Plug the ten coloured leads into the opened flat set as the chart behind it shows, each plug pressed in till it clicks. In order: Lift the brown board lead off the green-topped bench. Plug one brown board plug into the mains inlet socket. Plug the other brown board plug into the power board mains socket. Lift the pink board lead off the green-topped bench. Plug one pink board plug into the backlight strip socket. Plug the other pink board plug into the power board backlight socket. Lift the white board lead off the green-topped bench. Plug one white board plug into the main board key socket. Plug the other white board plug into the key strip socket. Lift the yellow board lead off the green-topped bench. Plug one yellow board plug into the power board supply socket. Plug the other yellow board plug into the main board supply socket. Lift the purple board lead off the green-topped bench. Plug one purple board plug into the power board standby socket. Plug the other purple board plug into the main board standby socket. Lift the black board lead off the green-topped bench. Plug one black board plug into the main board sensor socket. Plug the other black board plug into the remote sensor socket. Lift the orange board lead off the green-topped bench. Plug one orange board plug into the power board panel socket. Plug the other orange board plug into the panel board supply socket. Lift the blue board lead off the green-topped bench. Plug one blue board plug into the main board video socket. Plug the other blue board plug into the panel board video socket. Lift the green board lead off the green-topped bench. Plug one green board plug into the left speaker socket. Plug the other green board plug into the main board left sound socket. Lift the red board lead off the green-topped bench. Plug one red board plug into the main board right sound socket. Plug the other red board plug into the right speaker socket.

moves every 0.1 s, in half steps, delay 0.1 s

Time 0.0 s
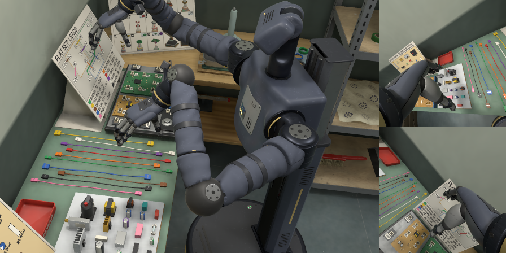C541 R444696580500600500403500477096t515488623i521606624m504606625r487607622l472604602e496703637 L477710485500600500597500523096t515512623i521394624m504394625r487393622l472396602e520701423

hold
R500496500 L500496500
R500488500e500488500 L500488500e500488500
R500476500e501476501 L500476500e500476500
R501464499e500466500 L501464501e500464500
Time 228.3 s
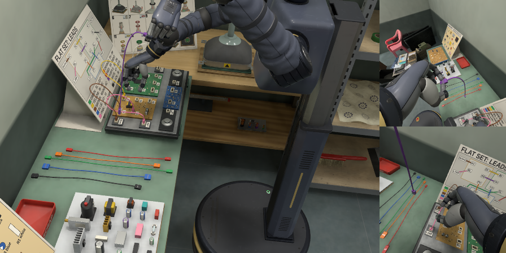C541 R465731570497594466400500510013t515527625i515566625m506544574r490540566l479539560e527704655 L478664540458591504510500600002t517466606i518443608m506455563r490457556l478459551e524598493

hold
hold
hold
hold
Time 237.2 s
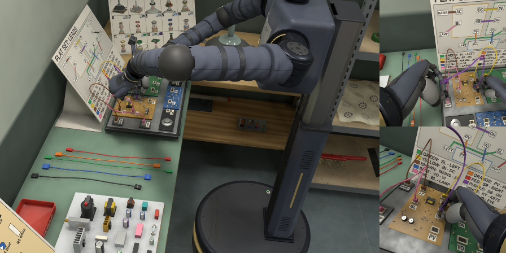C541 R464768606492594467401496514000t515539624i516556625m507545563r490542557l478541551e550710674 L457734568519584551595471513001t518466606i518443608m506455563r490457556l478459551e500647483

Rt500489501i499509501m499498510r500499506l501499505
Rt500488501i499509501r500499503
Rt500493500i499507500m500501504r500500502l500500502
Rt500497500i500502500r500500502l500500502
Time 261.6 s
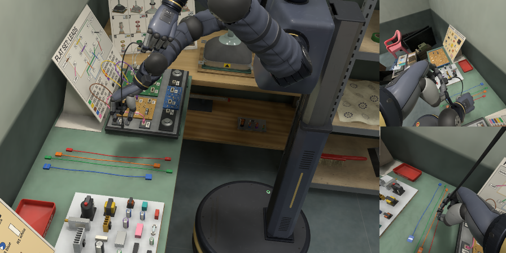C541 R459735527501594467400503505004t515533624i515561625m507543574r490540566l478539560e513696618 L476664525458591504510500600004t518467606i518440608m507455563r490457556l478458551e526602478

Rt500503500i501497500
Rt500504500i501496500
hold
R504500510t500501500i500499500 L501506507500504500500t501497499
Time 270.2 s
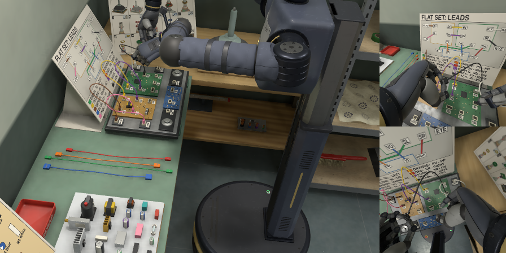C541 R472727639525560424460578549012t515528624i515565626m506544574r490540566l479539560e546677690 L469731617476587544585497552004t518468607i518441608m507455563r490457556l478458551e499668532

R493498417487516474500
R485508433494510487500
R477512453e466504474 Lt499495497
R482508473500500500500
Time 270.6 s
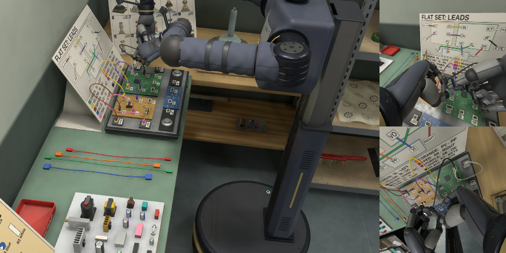C541 R470726623524550417478586546012t515528624i515565626m506544574r490540566l479539560e537679684 L469731617476587544585497552004t518467606i518441608m507455563r490457556l478458551e499668532

R489502488
R496502496
hold
R500500500
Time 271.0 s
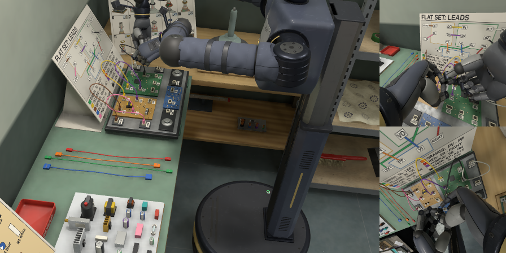C541 R468727620525550417478586546012t515528624i515565626m506544574r490540566l479539560e536679682 L469731617476587544585497552004t518467606i518441608m507455563r490457556l478458551e499668532

hold
Rt500503501i500495500
R500502500497500500500
R501504499496500498500t500504500i500494500
Rt500506500i501494500
Ri501494500
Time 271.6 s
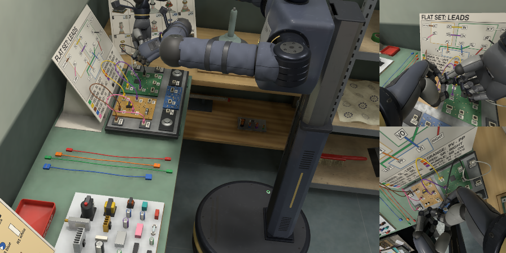C541 R468728620525549416479587544005t515531624i516559626m506544574r490540566l479539560e536680682 L469731617476587544585497552004t518467606i518441608m507455563r490457556l478458551e499668532

R499500499t500505500i501494500
Ri501494500
Rt501505498i501495498
Rt501509497i501492496m500500497r500500497l500500498
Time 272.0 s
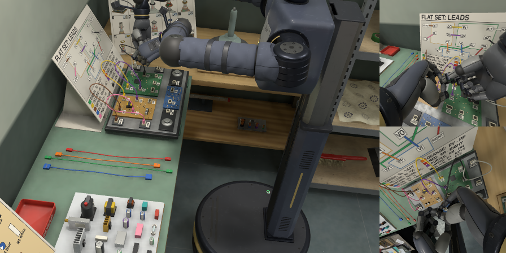C541 R467728620525549416479587544000t515535625i516554626m506544574r490540566l479539560e536680682 L469731617476587544585497552004t518467606i518440608m507455563r490457556l478458551e499668532

Rt502513495i502490495
Rm500500497r500500497l500500497 Lt499497498i501505497
Rt502514496i502488496m500500497r500500497 Lt500499499i501502499
Rt501512497m500500497r500500497l501500498 Lt500501500i500499500
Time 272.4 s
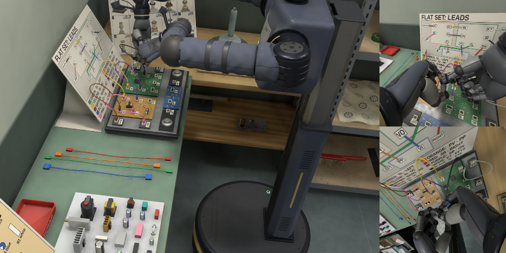C541 R468728620525548416479587544000t515536624i517554625m506544571r490540563l479540557e536680682 L469731617476587544585497552004t518467606i518440608m507455563r490457556l478458551e499668532

Rm500500497r500500497l501501498 Lt500503501i500498500
Lt500504500i499497500
Rt502512496i502487495m500500497r500501497l500500498 Lt500505501i499496500
Lt500506501i499492500m500501505r500501502l500501501
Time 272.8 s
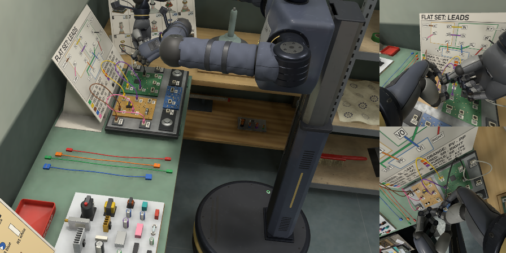C541 R467728620525549416479587544000t514536624i517554626m506544567r490540560l479540554e536680682 L469731617476587544585497552009t518471607i518437608m507455563r490457556l478458551e499668532

Rm500500497r500501498l500500498 Lt499504500m500502507r500502506l501502505
Lm500502507r500501504l500501504
Rm500501498r499501498l500501498 Lm500500506l500501502
Lm500500504r500500502l500500502
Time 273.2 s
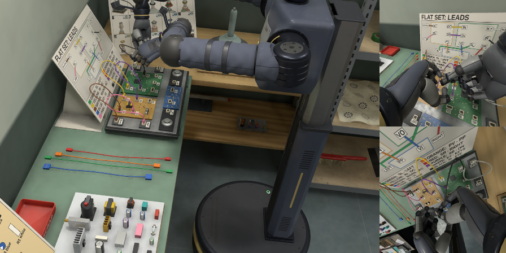C541 R467728620525549416479587544000t514536624i517554626m506544564r490541557l479540552e536680682 L469731617476587544585497552017t517476607i517430608m507457570r490459561l478460555e499668532

R498496504 Lm500499503
R497494511t503512496r500502499l500501499 L501498499r500500502
R499492525503496506500 L508494491r500500502l500500502e498512486
R505494541508488515500 L514492482500502500500r500500502e496522474
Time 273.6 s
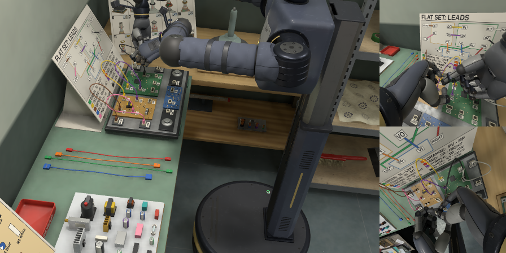C541 R467727622525549416478587544000t515536624i517554626m506545563r490543556l478542551e536679683 L469731617476587544585497552017t517476607i517430608m507456574r490459563l478460557e499669531

R526502560516476526500 L513496491502508496500r500500502e497530473
R547512573521466538500 L511502506502514490500l501500501e500534476
R556518581523464544500 L509506519504520486500r500501501e502534482
R558518580524462545500 L510508526504524486500r500501501l501501501e505536485
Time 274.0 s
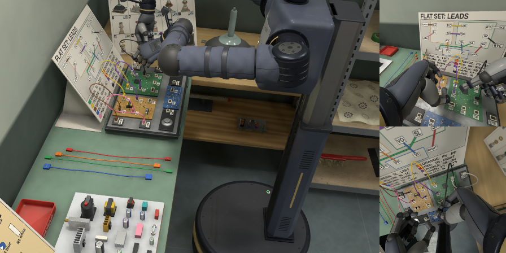C541 R474729636527565429451573547000t515536624i517554626m506545563r490543555l478542550e551676693 L472730616484587546589492545017t517476607i517430608m507456574r490459565l478460559e498676526

R559518578526462544500 L507510526505526485500
R557520575525462542500 L506510524505526485500
R549524569525462542500 L507508526505526485500
R538532563525462542500 L508508527505524485500
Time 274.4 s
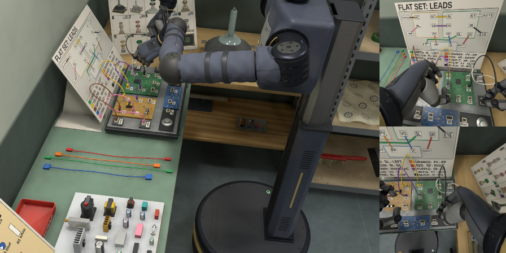C541 R486734654520584450418543539000t515536624i517554626m506545563r490543555l478542550e573670701 L474732622504586550594480527017t517476607i517430608m507456574r490460566l479461560e499679525

R516546548523462544500 L506508522503520489500
R493560531522464542500 L503506516503514492500
R474578516521470535500 L500504508502508493500
R467588505517478528500 L500502503500504497500
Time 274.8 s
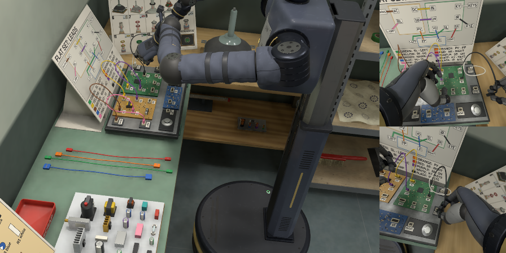C541 R487745664503595470402509518000t515536624i517554626m506545563r490543555l478542550e579670702 L476734627517584551595472514017t517476607i517430608m507456574r490460566l479461560e499680525

R477580499509488516500
R490562498t504512496 L500500500500502500500
R497538500499500501500 L501500501
R500518500
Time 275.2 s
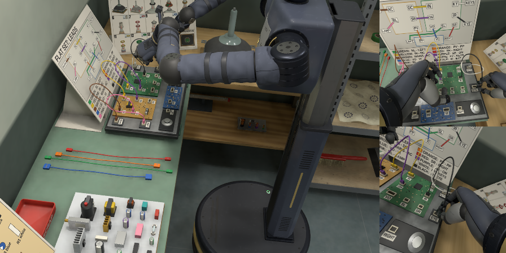C541 R483761664496597475400498510000t516536624i517554626m506545563r490543555l478542550e575677700 L476734627519584550595471512017t517476607i517430608m507456574r490460566l479461560e499680526

R499506499 L500500497
hold
hold
L500498500
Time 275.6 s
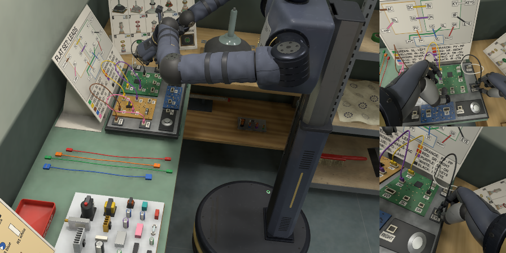C541 R483763664496597475400498510000t516536624i517554626m506545563r490543555l478542550e574677700 L476734627519584550595471512017t517476607i517430608m507456574r490460566l479461560e499680525

hold
hold
R499506501503506506500
R500512503504512513500
R501512501
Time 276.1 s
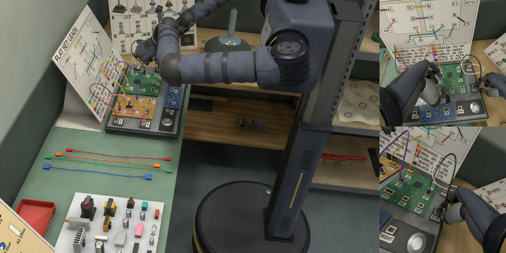C541 R482763665492597476401495513000t516536624i517554626m506545563r490543555l478542550e576679700 L476734627519584550595471512017t517476607i517430608m507456574r490460566l479461560e499680525

R500510500
R497508500
R500510500
hold
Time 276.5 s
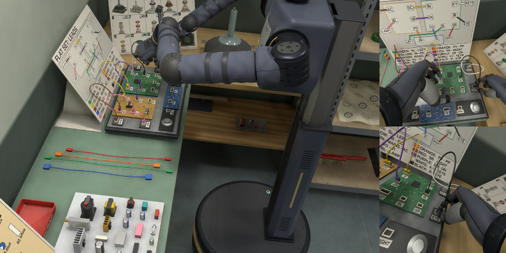C541 R482765665489597477401492515000t516536624i517554626m506545563r490543555l478542550e576681699 L476734627519584550595471512017t517476607i517430608m507456574r490460566l479461560e499680525

R500506500
R500506500
hold
hold
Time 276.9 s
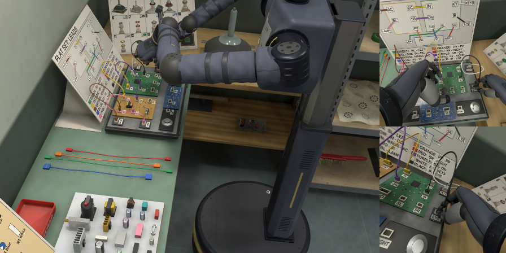C541 R482766665489597476401492515000t517536624i517554626m506545563r490543555l478542550e576681699 L476734627519584550595471512017t517476607i517430608m507456574r490460566l479461560e499680525

R501508499t503518494i502482492r500500501l500500501 L504500483497494500500t500498499i500502499
R501512499t503522492i503479490 L506500462493486498500t501494498i501506498m500500498r500500498l500499498
R501516499i502478490 L509500435490478495500t500498499i500502499m500501500r500500499l500500499
R501520499 L512500414486470494500t501495498i501505498m500500498r500500498l500500498
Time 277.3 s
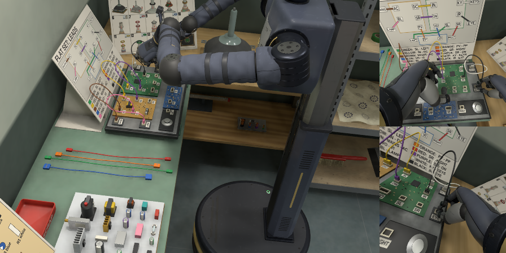C541 R482766665488596476401492515000t517537624i518553626m506545563r490543556l478542551e576681699 L477734621516586549594471520012t517472605i518434607m507456573r490460565l479461559e498679521

R501520501 L514500399482464495500t500501500i500501500m500500501r500500501l500500501
R501518501 L517500390479460495500t500498500i500504500m500500499r500500499l500500499
R501512501 L518502385479460495500t500503502i500497502m500500502r500500502l500500501
R501506501 L516502383481460493500r500500501e500502446
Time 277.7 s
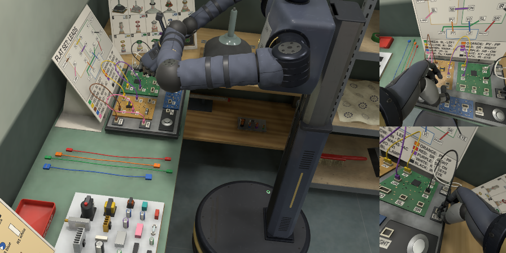C541 R482767665488596476401491515000t516537624i516554626m506545563r490543556l478542551e575682699 L480734598507591541583472548009t517471605i518436607m507457573r490460565l478461558e497677509

R500506500 L516502383479458492500e501500448
L518502385478458493500e497470452
L517508388478460493500e494444457
R501506501 L516516392481462493500e497442460
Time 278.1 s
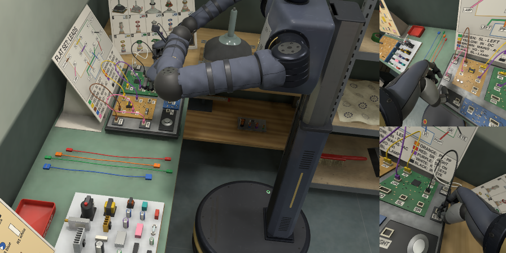C541 R482767665489597476401492515000t516537624i516553626m506545563r490543556l478542551e575682699 L484734573500596529563478574013t517473607i518433608m507456574r490460566l478461559e496672498

L514534396481462493500e499452466
L513550400481464493500e503480468
L514564404483466493500
L514572407483466493500
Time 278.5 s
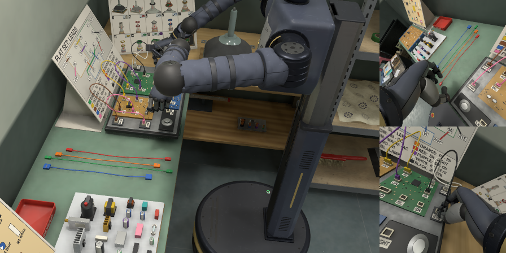C541 R482767665489596476401492515000t516537624i516554626m506545563r490543556l478542551e575682699 L487743550498599515539487591013t517473607i518433608m507456574r490460566l478461559e497668490

L511574410485468495500
L510576416485470495500
L511584428486474496500
L507588445490480498500
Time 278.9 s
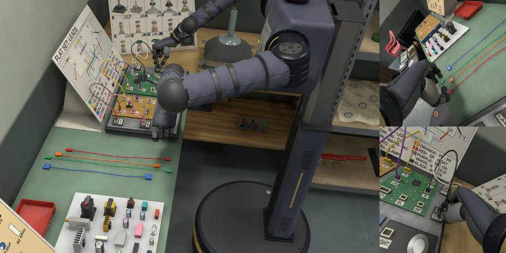C541 R482767665489597476401492515000t516537624i516554626m506545563r490543556l478542551e575682699 L490759530499600504516496599013t517473607i518433608m507456574r490460566l478461559e501677483

L503576470494490500500
L500560492
L500540500
L500522500500500500500
